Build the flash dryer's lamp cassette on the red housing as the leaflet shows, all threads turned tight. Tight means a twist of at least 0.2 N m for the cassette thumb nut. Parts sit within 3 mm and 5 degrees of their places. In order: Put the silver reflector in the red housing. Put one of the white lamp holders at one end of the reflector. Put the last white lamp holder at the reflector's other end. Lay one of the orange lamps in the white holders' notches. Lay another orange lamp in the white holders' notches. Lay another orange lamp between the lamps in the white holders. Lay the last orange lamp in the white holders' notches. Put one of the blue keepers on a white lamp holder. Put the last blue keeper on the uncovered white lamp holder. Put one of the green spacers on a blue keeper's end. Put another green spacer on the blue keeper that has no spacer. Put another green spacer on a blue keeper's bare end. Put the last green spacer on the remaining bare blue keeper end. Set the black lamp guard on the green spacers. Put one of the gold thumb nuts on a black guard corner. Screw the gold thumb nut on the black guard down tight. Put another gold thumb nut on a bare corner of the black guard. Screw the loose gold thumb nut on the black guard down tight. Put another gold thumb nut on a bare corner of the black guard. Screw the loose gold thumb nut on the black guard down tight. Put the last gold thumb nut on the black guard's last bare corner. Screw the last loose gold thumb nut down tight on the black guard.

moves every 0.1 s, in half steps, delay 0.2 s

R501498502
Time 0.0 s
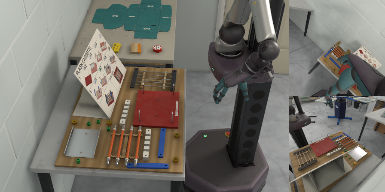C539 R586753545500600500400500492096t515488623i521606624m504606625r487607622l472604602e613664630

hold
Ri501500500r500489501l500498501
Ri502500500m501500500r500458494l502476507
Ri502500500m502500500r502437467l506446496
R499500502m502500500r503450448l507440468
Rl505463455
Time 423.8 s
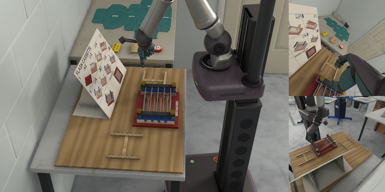C539 R500781655499600500509500600050t515515625i524580625m506579625r490540566l479539559e535650609

hold
hold
hold
hold
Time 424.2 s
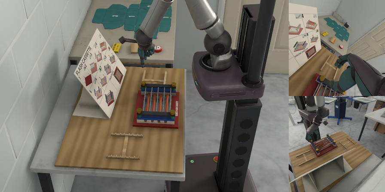C539 R500781655499600500509500600050t515515625i524580625m506579625r490540566l479539559e535650609

hold
hold
hold
hold
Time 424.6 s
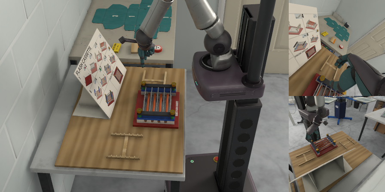C539 R500781655499600500509500600050t515515625i524580625m506579625r490540566l479539559e535650609

done
